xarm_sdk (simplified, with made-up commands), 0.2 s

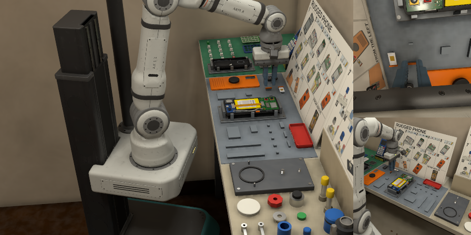R 418 208 40, 0 1 -100, -95 -30 0, 15. Camera 584 -1363 930, -25 80 -55, 96 26 -6
arm.set_servo_cartesian([418.0, 208.3, 39.8, 179.9, 0.5, -72.3])
arm.set_gripper_position(116)

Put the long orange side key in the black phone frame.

arm.set_servo_cartesian([417.8, 207.8, 34.7, 179.9, 0.5, -72.3])
arm.set_gripper_position(232)
